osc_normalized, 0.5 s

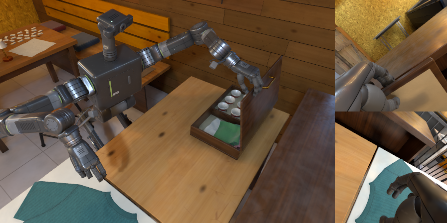R 481 -369 203, 0 6 -100, 100 -5 -1, 44, tips 15 17 124, 24 76 125, 6 76 125, -10 40 66, -22 39 60. L 683 272 318, 40 6 -91, -90 -14 -41, 16, tips 15 -31 124, 24 -62 125, 6 -62 126, -10 -40 66, -21 -39 60. Base. Camera 1003 -495 899, -55 50 -67, 69 72 -2

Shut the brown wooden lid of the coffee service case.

[0.000, 0.000, 0.000, 0.000, 0.000, 0.000, 0.07, 0.000, 0.000, 0.000, 0.000, 0.000, 0.000, 0.000, 0.000, 0.000, 0.000, 0.000, 0.000, 0.000, 0.000, 0.000, -0.039, -0.010, -0.007, -0.006, -0.020, 0.002, 0.67, 0.000, 0.000, 0.000, 0.000, 0.000, 0.000, 0.000, 0.000, 0.000, 0.000, 0.000, 0.000, 0.000, 0.000, 0.000, 0.000, 0.000, 0.000]
